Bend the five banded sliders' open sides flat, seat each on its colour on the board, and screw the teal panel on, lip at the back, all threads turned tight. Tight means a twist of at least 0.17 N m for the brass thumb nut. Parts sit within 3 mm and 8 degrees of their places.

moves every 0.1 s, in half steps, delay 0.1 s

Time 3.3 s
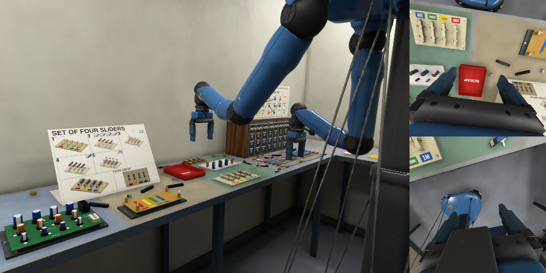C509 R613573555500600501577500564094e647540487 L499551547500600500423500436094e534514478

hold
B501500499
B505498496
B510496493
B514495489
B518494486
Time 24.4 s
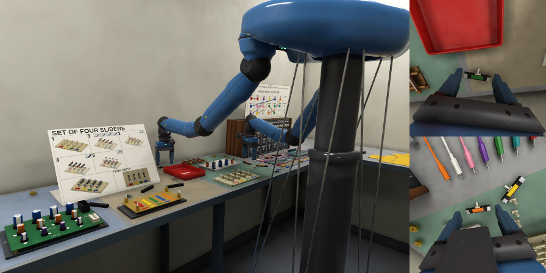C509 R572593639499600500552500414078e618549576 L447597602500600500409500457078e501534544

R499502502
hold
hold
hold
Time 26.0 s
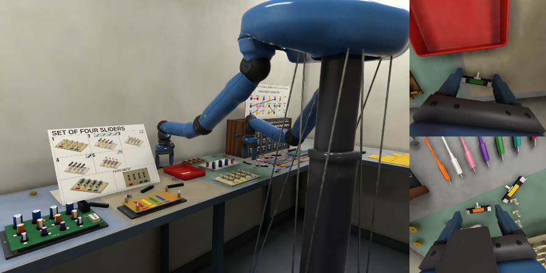C509 R572594640500600499552500414078e618549576 L446602602500600500409500458066e500533545

L501500498500500500490
L500500500500500500490
L500498500500500500490
hold
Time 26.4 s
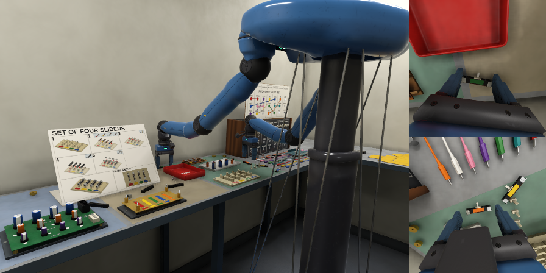C509 R572594640500600499552500414078e618549576 L446602602500600499409500458066e500533545

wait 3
R500494500 L500496500
R500482500e501482498 L500482500e502484499
R500466500e501466498 L500466500e502466499
R501456498e501458498 L500456500e502460499
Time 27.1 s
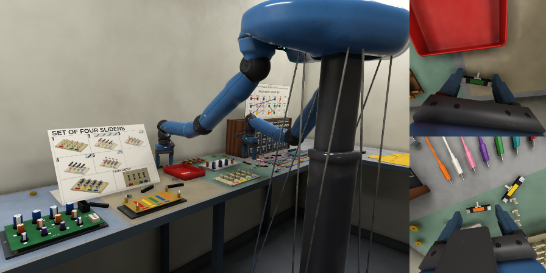C509 R572591640500600499552500414078e618545576 L446599602500600500409500458066e501529545

R502458499e501462498 L502456499e502462499
R501466498e501462498 L502466499e500462500
R500482500e501476498 L500482500e500474500
Re501492498 Le500490500
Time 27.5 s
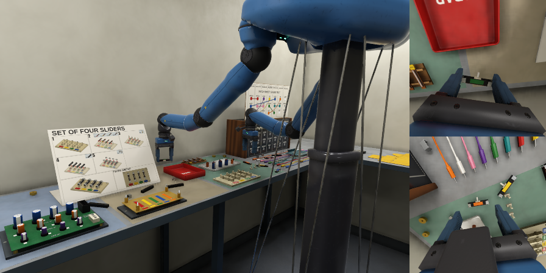C509 R572582640499600500552500414078e618538576 L446591602500600500409500458066e501521545

hold
hold
hold
R482490484502478513460 L524466497498488493500
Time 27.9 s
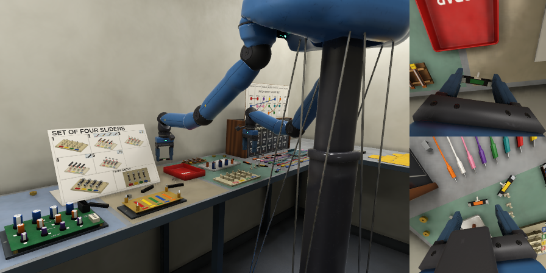C509 R572583640500600499552500414078e618538576 L446591602500600499409500458066e501521545

R464482468505454525460 L551438497496474486500
R460478461508446530460 L579450495494458479500
R460476461505446531500 L600474493494446471500
R459478462505446531460 L610486496495442469500
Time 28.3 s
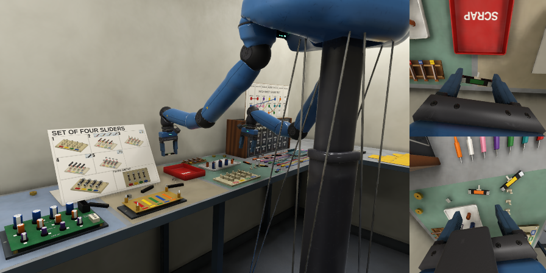C509 R565579633482598500575514436068e622542570 L459582601512599498423509437066e506527542

R459478462505446531461 L609490498495440469500
R460478461504446528500 L611490500502440471500
R460478461506448529500 L610488502509440476500
R460476459505448531500 L609488500504440472500
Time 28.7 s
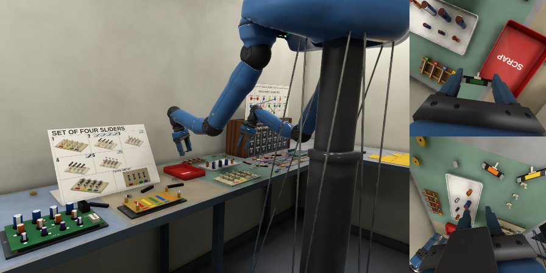C509 R555574625461592492589535472022e624543568 L483579601532594509462521410066e517538533

R463474457505446531500 L607486497497442463500
R463476457506446529500 L601486497489446459500
R462478459504446528500 L597488498486448458500
R462476459503446530500 L596488500485448460500
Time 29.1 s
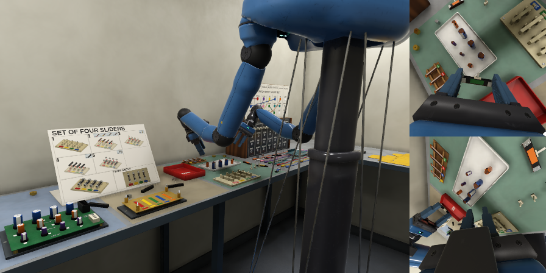C509 R547569615447582477582556511022e623543568 L506576601548585523509521403066e526545524

R463480457506448529500 L598488501486446462500
R460498452505456525500 L602486502490442465500
R458512454503468518500 L596486500493446469500
R473512471501482511500 L557490499498466480500
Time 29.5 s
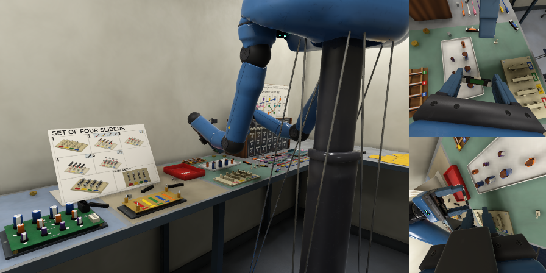C509 R538567606444572459560569540022e620542569 L528574601557573538552503415066e538550511

R492504491 L517496499
L499500502
hold
hold
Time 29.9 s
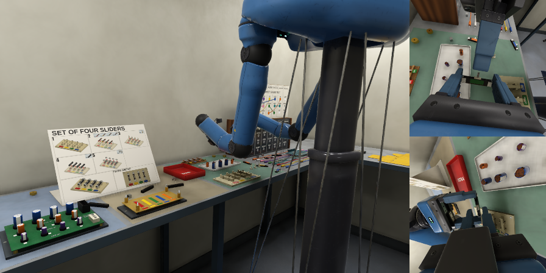C509 R535568603443570457556571543022e620542569 L532573601557570543561500420066e539551509

hold
hold
hold
R501498498
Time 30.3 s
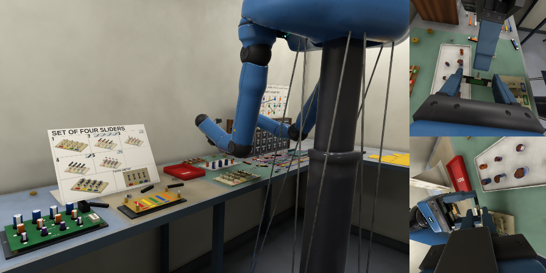C509 R535568603443570457556571542022e620542569 L532573601557570543561500420066e539551509

hold
R500500500
hold
R495506494499500502500
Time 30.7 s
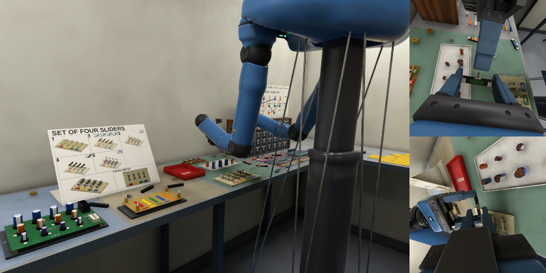C509 R535568603443570457556571542022e620542569 L532573601557570543561500420066e539551509

R484520485498500506500
R475528480496500507500
R473530479496502507500
R480522483496502505500
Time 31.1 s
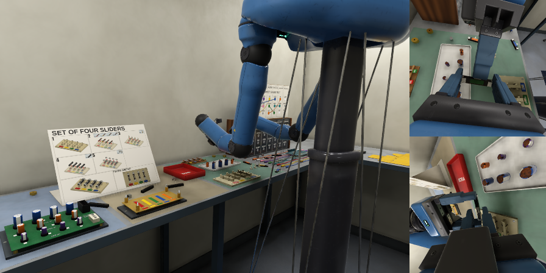C509 R531572600441567455553574541022e619542567 L532573601557570543561500420066e539551509

R492510491
hold
hold
R502498501500500500478
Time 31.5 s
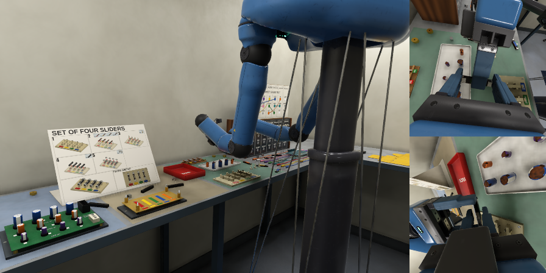C509 R530575598439565455552576540022e619542566 L532573601557570543561500420066e539551509

hold
hold
hold
R500500500
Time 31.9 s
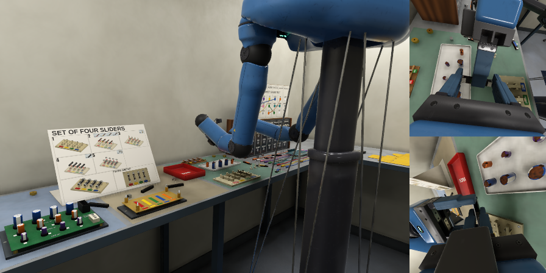C509 R530575598439565455552576540008e620543566 L532573601557570543561500420066e539551509

hold
L502500501500500500514
hold
hold
hold
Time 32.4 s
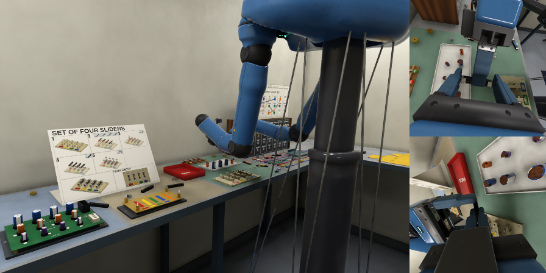C509 R530575598439565455552576540007e619542567 L532573601557570543561500420080e539551509

hold
hold
L486484490
L463454470
L461450469
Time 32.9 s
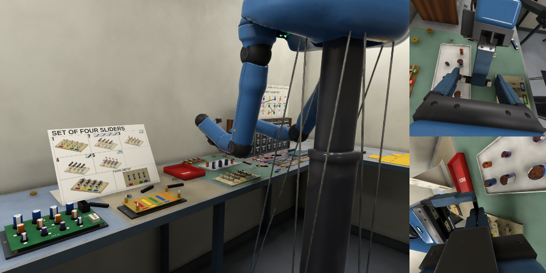C509 R530575599439565455552576540007e619542567 L530570599557570543561500420080e538550509

L480474483
hold
hold
hold
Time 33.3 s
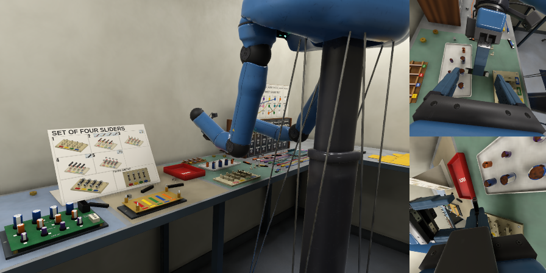C509 R530575598439565455552576540007e619542566 L526565596557570543561500420080e537550510

hold
B499501500
B498504502
B495512506
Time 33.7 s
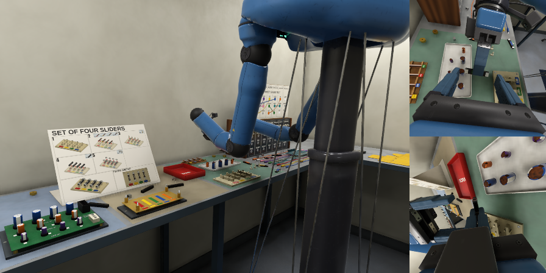C509 R530575598439565455552576539007e619542566 L526565596557570543561500420080e536550509

B492520511
B488528515
B485534518
B483539521
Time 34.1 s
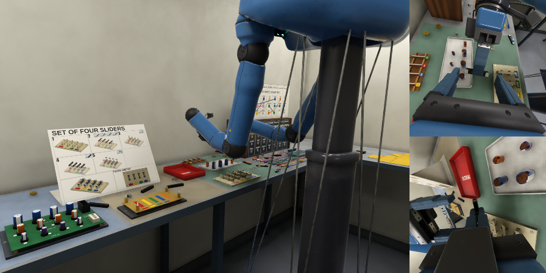C509 R516575586441565452550576542007e607542557 L513565583554571545564500423080e527550497

B482541523
B482542523
B482541522
B483539521
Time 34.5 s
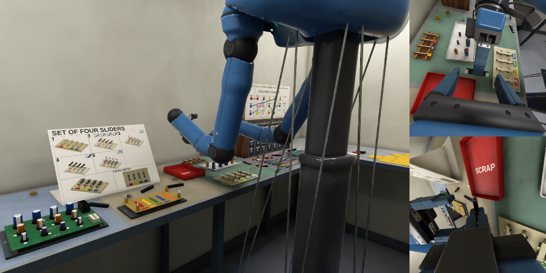C509 R498575566445565448548576545007e589542542 L495565563552570549569500427080e514550476

B484536520
B487531517
B490524513
B493517509
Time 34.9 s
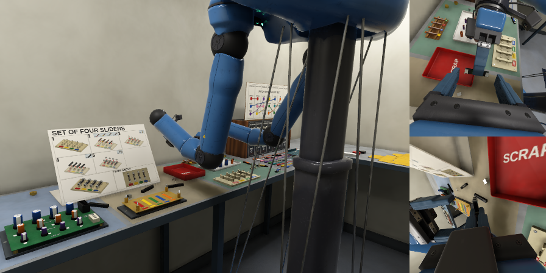C509 R481575546448566445545575548007e576542530 L478565543549570552573500432080e504550460

B496509505
B499504503
B500509505
B499520511
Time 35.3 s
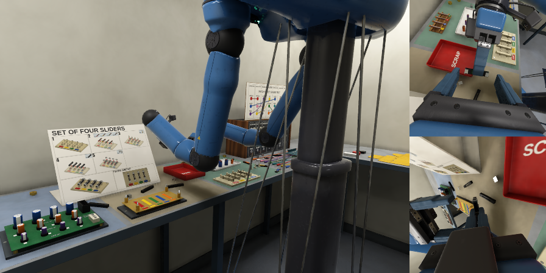C509 R479575543449565444544576548007e572542528 L476565540548570553574500433080e502550457

B498531516
B498540521
B497546524
B497549526
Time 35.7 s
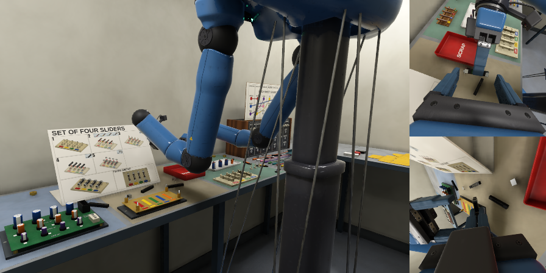C509 R463575530452565442541576551007e555542518 L460565526545571555578500437080e489550442

B497550526
B497548526
B497544524
B497538521
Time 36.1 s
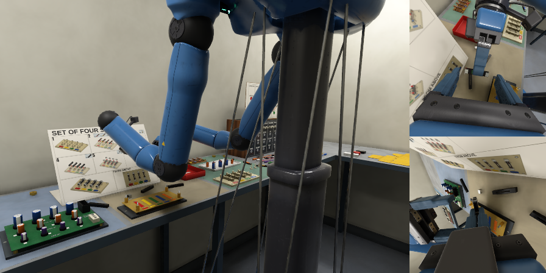C509 R440575507457565438537576554007e533542503 L437565503540570559582500443080e473550423

B498531517
B499521512
B499511506
hold
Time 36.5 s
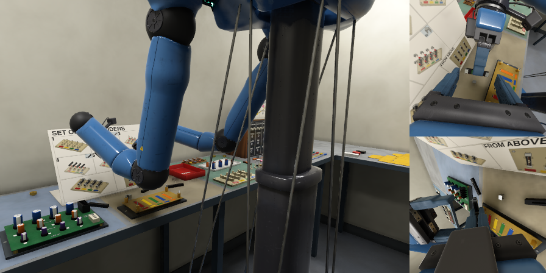C509 R427575492460566436535575556007e523542495 L424565488538570561585500447080e466550412

hold
hold
hold
hold
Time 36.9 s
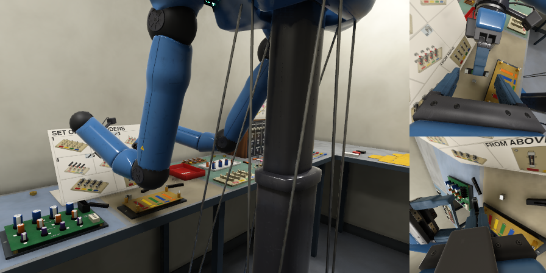C509 R428575494459565436534576555007e523542495 L426565490537571560585500447080e466550413

hold
hold
hold
hold
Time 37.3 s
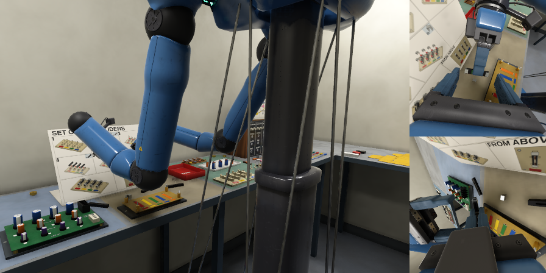C509 R427575493460565436535576556007e523542495 L425565489538570560585500447080e466550413

hold
R531514480522508482500
R560528462543516463500
R572530455550518459500
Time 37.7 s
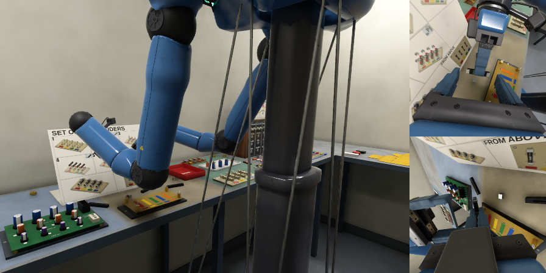C509 R432577490464576446544565562007e528545490 L425565490538570560585500447080e466550413

R575528458550518459500
R577528461550518459500
R571528465548518458500
R556534473537514467500
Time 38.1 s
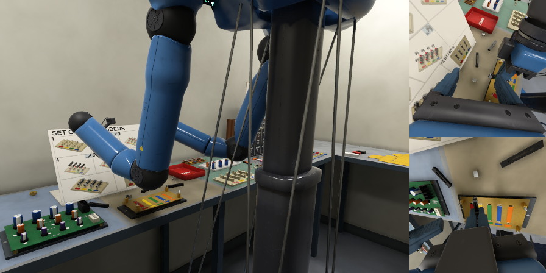C509 R451584480490599488570515570007e533548480 L425565489537570560585500447080e466550413

R537538482525508480500
R517526491512504489500
hold
R500500500500500500500
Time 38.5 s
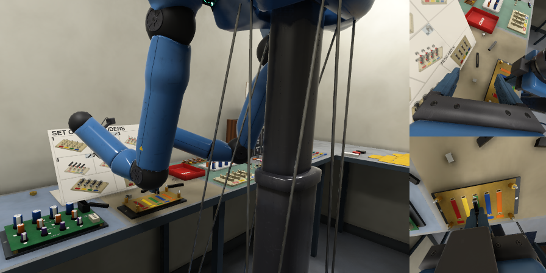C509 R456590478500600500573500568007e533548477 L425565489538570560585500447080e466550413

hold
R501502498
R501520496
R502536494
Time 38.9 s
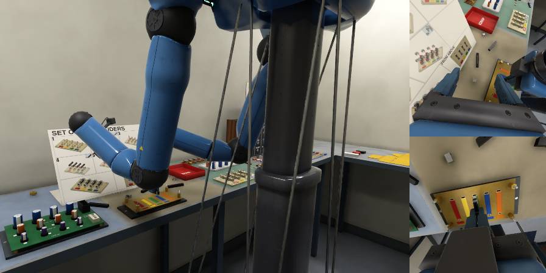C509 R456592478500600500573500568007e534548477 L425565489537570560585500447080e466550413

R501528496
R500512500
R500504500
R500502500
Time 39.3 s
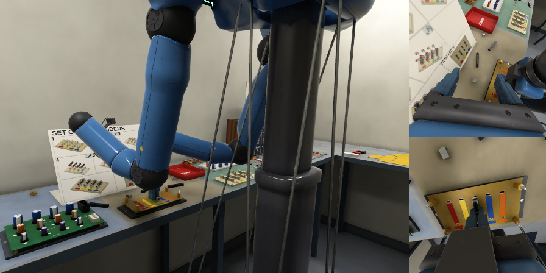C509 R456596477500600500573500568007e535549477 L425565489537570560585500447080e466550413

R500504500
R500506500
R500510500
R500508500
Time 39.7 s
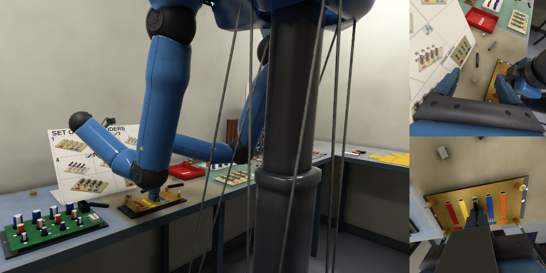C509 R456597477500600500573500568007e535549477 L425565489537570560585500447080e466550413

hold
hold
R500500500500500500500
hold
hold
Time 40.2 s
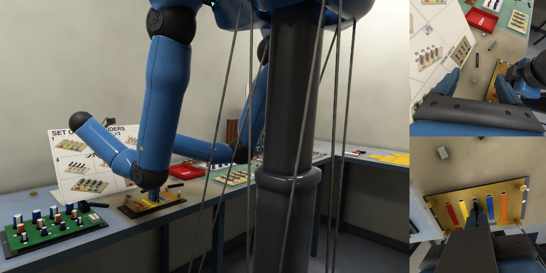C509 R456597477499600500573500568007e535549477 L425565489537570560585500447080e466550413

hold
R500500500500500500510
R500500500500500500509
hold
hold
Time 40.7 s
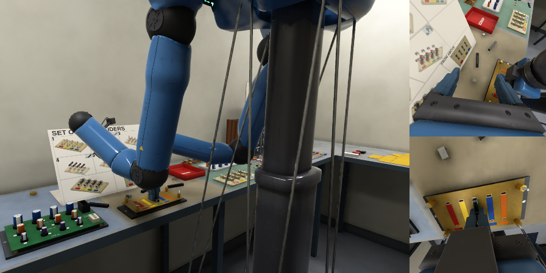C509 R456597477499600500573500568016e535549477 L425565489537570560585500447080e466550413

R500490500
R501468498498498499500
R501448498
R500436500501500504500
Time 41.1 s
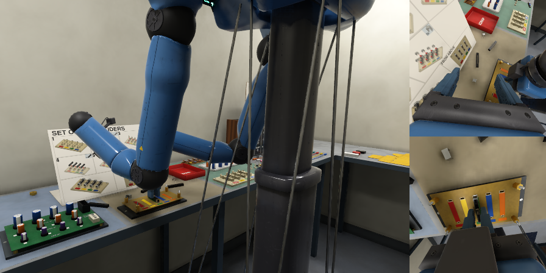C509 R456589477499600500573501569016e534548477 L425565489538570560585500447080e466550413

R498442499500500506500
R500470500499500504500
hold
hold
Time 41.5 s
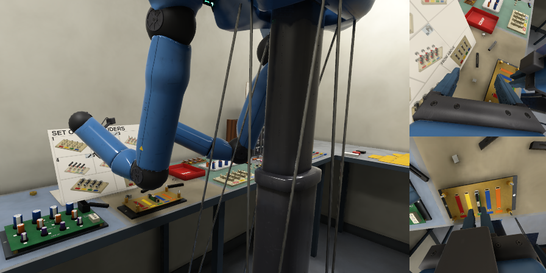C509 R456583477496600499573503568016e534548477 L425565489538570560585500447080e466550413

hold
hold
hold
R498500499
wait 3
